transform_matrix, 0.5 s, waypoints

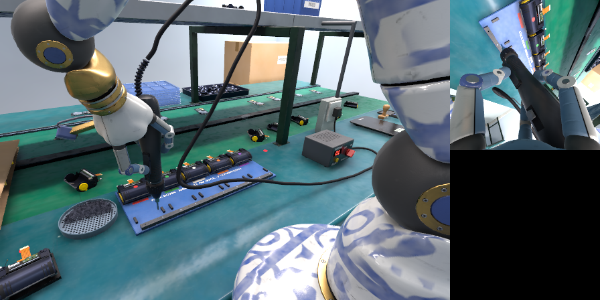R 460 126 180, 31 -47 -83, 48 -67 56, 40, tips 0 -36 146, 20 13 146, -20 13 146. Base. Camera 41 283 399, 69 -57 -44, -63 -78 3
matrix: 0.821 0.481 0.307 0.460 0.570 -0.673 -0.471 0.126 -0.020 0.562 -0.827 0.180; gripper: 0.040; thumb: 0.000 -0.036 0.146; index: 0.020 0.013 0.146; middle: -0.020 0.013 0.146
base: 0.000 0.000 0.000

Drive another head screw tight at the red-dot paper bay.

matrix: 0.825 0.480 0.298 0.451 0.564 -0.674 -0.477 0.124 -0.028 0.562 -0.827 0.178; gripper: 0.025; thumb: 0.000 -0.034 0.146; index: 0.006 0.008 0.140; middle: -0.005 0.008 0.139
